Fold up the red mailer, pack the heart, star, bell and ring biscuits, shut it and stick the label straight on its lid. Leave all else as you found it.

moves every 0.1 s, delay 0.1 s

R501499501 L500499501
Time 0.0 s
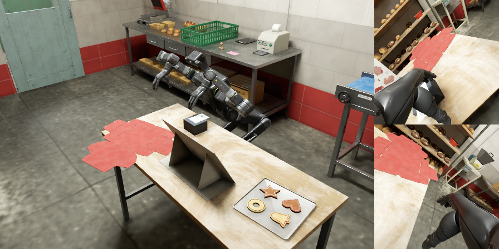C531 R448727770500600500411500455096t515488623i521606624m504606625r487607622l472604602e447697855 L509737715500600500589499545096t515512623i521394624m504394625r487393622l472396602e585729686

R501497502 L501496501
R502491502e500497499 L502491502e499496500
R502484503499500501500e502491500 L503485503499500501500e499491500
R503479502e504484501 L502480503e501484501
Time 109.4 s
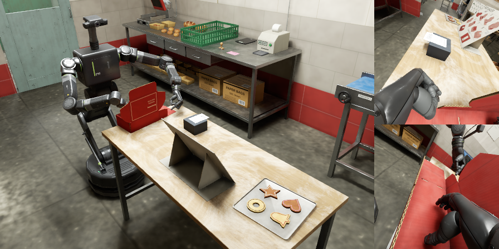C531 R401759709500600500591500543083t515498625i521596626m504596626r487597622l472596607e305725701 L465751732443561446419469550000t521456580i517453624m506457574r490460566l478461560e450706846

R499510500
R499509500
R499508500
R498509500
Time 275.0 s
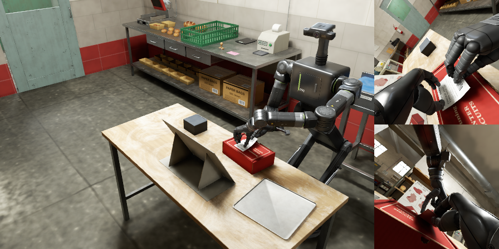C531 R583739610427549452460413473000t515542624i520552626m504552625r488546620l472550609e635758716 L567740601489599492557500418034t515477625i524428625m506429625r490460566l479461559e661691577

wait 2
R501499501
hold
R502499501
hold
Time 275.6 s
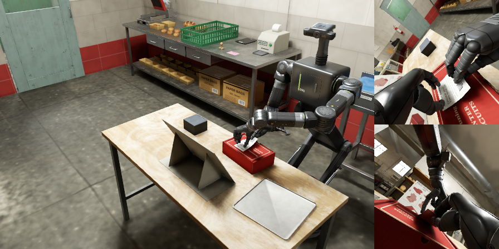C531 R583739610427548452460413473000t515542624i520552626m504552625r488546620l472550609e635758716 L567740601489599492557500418034t515477625i524428625m506429625r490460566l479461559e660691577

hold
hold
L501504501
L501508501
L501511501
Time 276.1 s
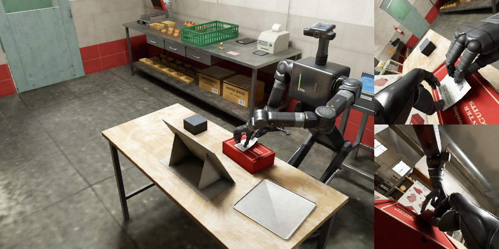C531 R583738610427548452460413473000t515542624i520552626m504552625r488546620l472550609e635758716 L567741601488599492557500418034t515477625i524428625m506429625r490460566l479461559e661692577

L500510501
L500507501
hold
R500498500
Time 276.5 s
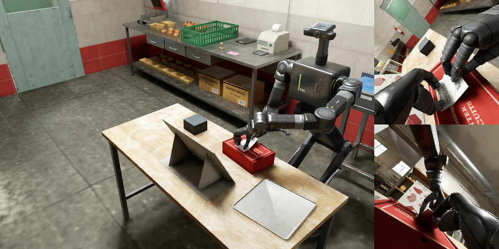C531 R583739610427548452460413473000t515542624i520552626m504552625r488546620l472550609e635758716 L567744601488599492557500418034t515478625i524429625m506429625r490460566l479461559e660694577

hold
Lt500500499
Rt500509497i500494498m500497499
Rt501500500i500499500m500499500
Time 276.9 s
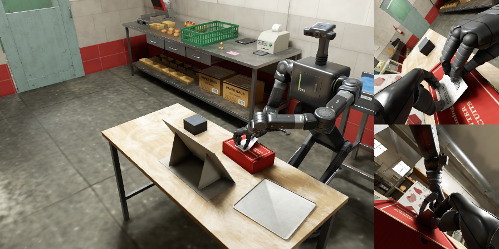C531 R583738610427548452460413473000t515542624i520552626m504552625r488546620l472550609e635758716 L567744601488599492557500418034t515478625i524429625m506429625r490460566l479461559e660694578

Rt500499500i500501500m500501500r500501500l500501500 Li500498501
Rt500498500i500502500m500502500r500502500l500502500 L501504499
Rt500498500i500502500m500503500r500503500l500503500 Lt500500501
Rt500498500i500503500m500503500r500504500l500504500 Li501497501
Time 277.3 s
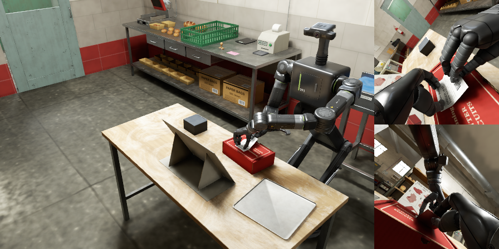C531 R583738610427548452460413473000t515540624i520554626m504553626r488547620l472550609e635758716 L567744601488599493557501418033t515478624i523430625m506429625r490460566l479461559e660694577

Rt500491500i500508500m500508500r500514501l500513500
Rt500489500l500511500
Rt501490500i501506500r500510501l500508500
Rt500493500i501502500l500504500 Li500497501
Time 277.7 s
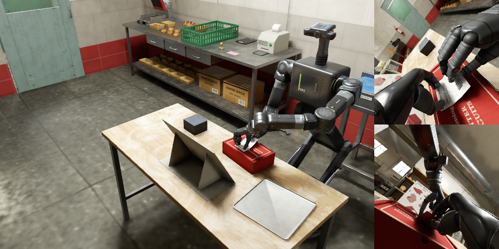C531 R583738610427548452460413473013t515532624i520561626m504561626r488559621l472562609e635758716 L567744601488599493557501418033t515477625i524429625m506429625r490460566l479461559e661694577

hold
Li500497500
Rt500500499 Lt499501499i500496500
Rt500502500
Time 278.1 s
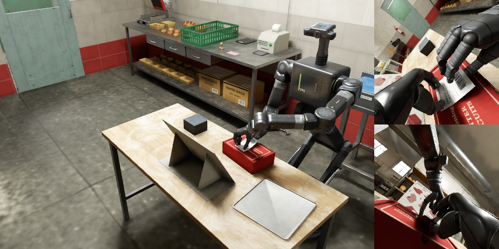C531 R583738610427548452460413473022t515526624i521563626m504562626r488563621l472565609e635758716 L567744601488599493557501418033t515477625i524429625m506429625r490460566l479461559e661694577

Rt500503500
Rt500503500
Rt500503500 Lt500500501
hold
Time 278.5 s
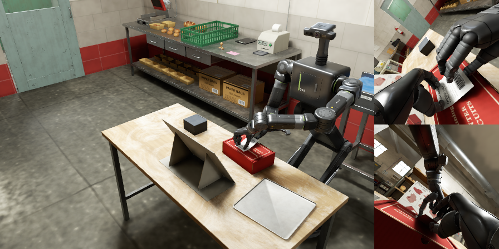C531 R583738610427548452460412473019t515528624i521563626m504562626r488563621l472566609e635758716 L567744601488599493557501418034t515478624i524429625m506429625r490460566l479461559e661694577

Rt500502500
hold
hold
Lt501500500i500497501
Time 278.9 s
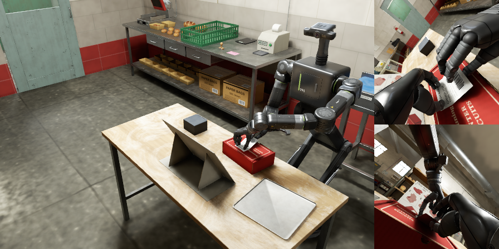C531 R583738610427548452460413473017t515530624i521563626m504562626r488563621l472566609e635758716 L567744601488599492557500418034t515478625i524429625m506429625r490460566l479461559e660694577

hold
hold
R500500500
Rt501501500
hold
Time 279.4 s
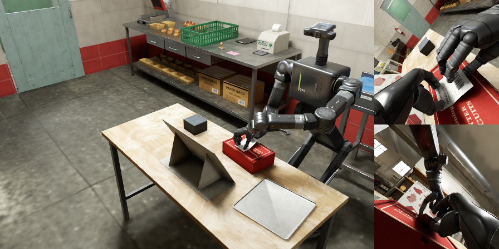C531 R583738610427548452460412473017t515531624i521563626m504562626r488563621l472566609e635758716 L567744601488599492557501418034t515478625i524429625m506429625r490460566l479461559e660694577

Li501497501
hold
R502499502
R506499505 Lt501499499
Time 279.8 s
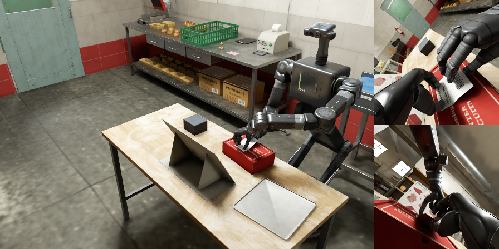C531 R583738610427548452460413473016t515531624i521563626m504562626r488563621l472566609e635758716 L567744601488599492557501418034t515478625i524429625m506429625r490460566l479461559e660694577

R510499507t501500501 Li500496501
R512498508t500501500
R515497509 Lt499501500
R518497510 Lt499501501
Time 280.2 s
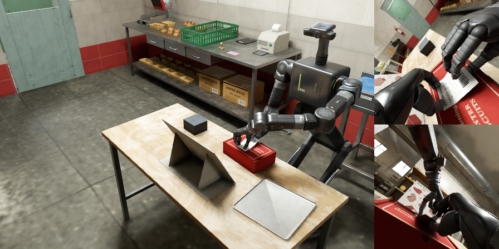C531 R586739612426548453460413473018t515529625i521563626m504562626r488563621l472566609e636759718 L567744601488599493557501418033t516477624i524428626m506429625r490460566l479461559e661694577

R520493516 Li499497501
R519489525
R515484534e506502528
R511479542e502500534
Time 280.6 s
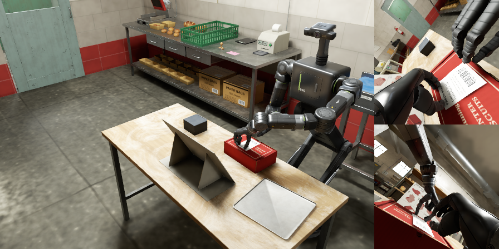C531 R594735620427548452460412473017t515531625i521563626m504562626r488563621l472566609e641760723 L567743601488599493557501418035t515478625i524428626m506429625r490460566l479461559e661694577

R506481536 Li500498500
R502489520
Li500498500
R499500500500500500500
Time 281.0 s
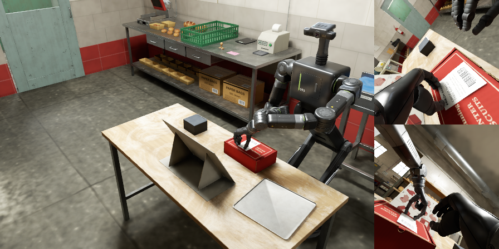C531 R596730632427548452460413473017t515531625i521563626m504562626r488563621l472566609e641760734 L567744601488599493557501418035t515478625i523428626m506429625r490460566l479461559e661694577

hold
hold
Li500499500
R496496504t500495500i500504500m500505500r500505500l500504500 L502500501t500499499
R491490511t500490500i500510500m500511500r500510500l500510500 L507491504500499500500
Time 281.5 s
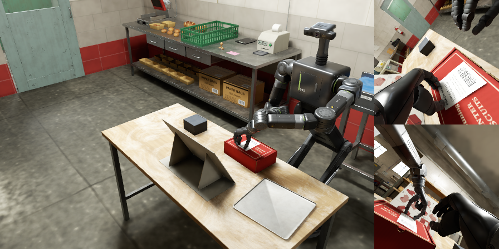C531 R596730632427548452460412473017t515531625i521563626m504562626r488563621l472566609e641760734 L567744601488599492557501418035t515478625i524428625m506429625r490460566l479461559e661694577

R487484518t500485500i500515500m500514500r500511500l500514500 L516487510500498500500
R487482521t500483500i500517500m500515500r500512500l500515500 L527489518500496500500t500501500i500501500
R488482521t500483500i500517500m500517500r500514501l501513500 L529500520500496500500e523496480
R488483520r500514500l501508500 L520511513e514501489
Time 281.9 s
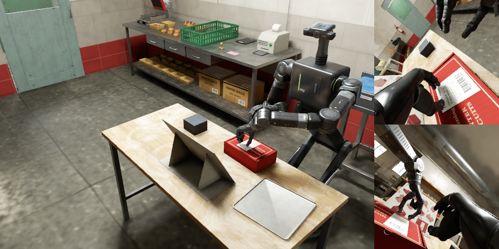C531 R591725638427549452459413473046t515516625i521578626m504577626r488575622l472580609e638759739 L573740605489599492559500420034t515477624i523427625m506429625r490460566l479461559e666692572

R489487516r500510500 L508513505i500501500e505505497
R494493509l500502500 L502508501
Rl499503499 L505497504
R500499500 L515489510
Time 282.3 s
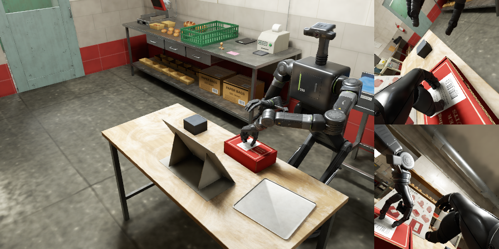C531 R587720644427549452460413473069t515505625i521589626m504589626r488589622l473589609e633757743 L578744608488599492561501421034t515478624i523429625m506429625r490460566l479461559e670693569

L521490514
L520502513
L514511510
L506508505
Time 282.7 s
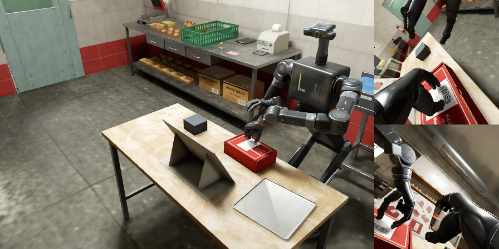C531 R587720644427548452460413473070t515505625i521589626m504589626r488590622l473589609e633757743 L584742612488599492561500421034t515478624i523429625m506429625r490460566l479461559e674692566

L503492499
L506474494
L514465486
L525473475e527485483
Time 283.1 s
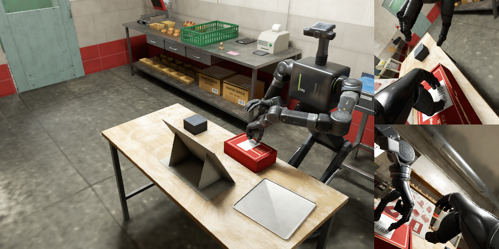C531 R587720644427549452460413473070t515505625i521589626m504589626r488590622l473589609e633757743 L587738612488599492561501421034t515478624i523429625m506429625r490460566l479461559e678690564

L532484467
L534488464
R501499500 L534488464
L534488465
